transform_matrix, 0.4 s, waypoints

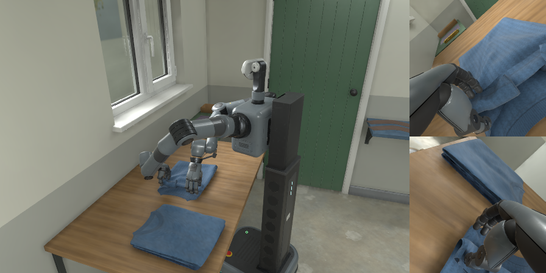R 216 318 46, 3 -12 -99, -28 95 -12, 46, tips 17 15 124, 26 78 125, 6 78 124, -15 78 121. L 410 364 47, 2 -6 -100, -28 96 -6, 46, tips 17 -15 123, 26 -78 125, 6 -78 124, -15 -78 121. Base. Camera -578 1266 895, 56 -72 -41, -80 -60 -3
right matrix: -0.959 -0.280 0.032 0.216 -0.282 0.952 -0.120 0.318 0.003 -0.124 -0.992 0.046; gripper: 0.046; thumb: 0.017 0.015 0.124; index: 0.026 0.078 0.125; middle: 0.006 0.078 0.124; ring: -0.015 0.078 0.121
left matrix: -0.961 -0.277 0.016 0.410 -0.277 0.959 -0.060 0.364 0.001 -0.062 -0.998 0.047; gripper: 0.046; thumb: 0.017 -0.015 0.123; index: 0.026 -0.078 0.125; middle: 0.006 -0.078 0.124; ring: -0.015 -0.078 0.121
base: 0.000 0.000 0.000

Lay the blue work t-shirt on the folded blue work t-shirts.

right matrix: -0.960 -0.281 0.015 0.215 -0.282 0.958 -0.054 0.322 0.001 -0.056 -0.998 0.046; thumb: 0.017 0.016 0.123; ring: -0.016 0.078 0.121
left matrix: -0.961 -0.277 -0.001 0.408 -0.277 0.961 0.001 0.370 0.001 0.001 -1.000 0.047; gripper: 0.045; thumb: 0.017 -0.016 0.123; index: 0.026 -0.078 0.124; ring: -0.015 -0.078 0.122
